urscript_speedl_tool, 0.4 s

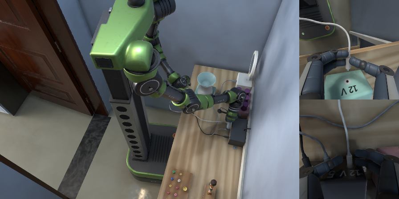R 351 1469 764, -5 100 2, 27 -1 96, 25, tips 0 -22 130, 12 20 130, -12 20 130. L 113 1472 1051, 11 97 24, 44 -26 86, 2, tips 0 8 123, 12 -9 130, -12 -12 131. Base. Camera 2318, -8 83 55, 100 10 0

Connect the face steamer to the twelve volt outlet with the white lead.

speedl(in_tool([0.075, 0.009, -0.087, -0.04, -0.08, -0.01]), a=5) # right
rq_move(207) # right
set_thumb([0.000, 0.000, 0.000]) # right
set_index([0.000, 0.000, 0.000]) # right
set_middle([0.000, -0.003, 0.000]) # right
speedl(in_tool([0.000, 0.000, 0.000, 0.00, 0.00, 0.00]), a=5) # left
rq_move(255) # left
set_thumb([0.000, 0.000, 0.000]) # left
set_index([0.000, 0.000, 0.000]) # left
set_middle([0.000, 0.000, 0.000]) # left
set_base([-0.001, 0.000, 0.001])
